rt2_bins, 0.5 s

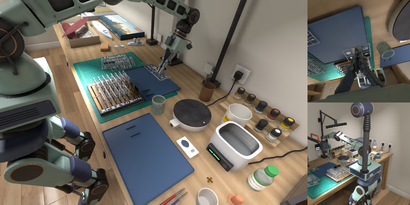R 585 26 916, -45 1 -89, -2 -100 0, 3. Base. Camera 162 -544 1338, 42 60 -68, 85 -52 6

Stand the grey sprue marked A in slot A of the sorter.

0 128 128 128 128 128 128 255 105 92 128
